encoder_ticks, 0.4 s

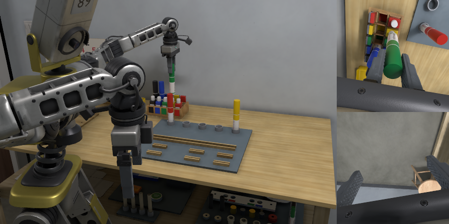R joints 10 110 12 120 118 -98 32, 301 -364 1127, 0 0 -100, 0 100 0, 110. L joints 84 87 -65 65 -98 107 -42, 330 645 1057, 0 -1 -100, -31 -95 1, 26. Torso joints 427. Base. Camera 423 -987 1524, -7 92 -38, 100 6 -4
2157,3297,2182,3413,3391,934,2416,110,3002,3038,1309,2783,934,3266,1573,26,427,0,0,2048

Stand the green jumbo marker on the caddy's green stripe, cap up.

2157,3297,2182,3413,3390,933,2416,110,2948,3043,1288,2663,942,3183,1451,17,427,0,0,2048
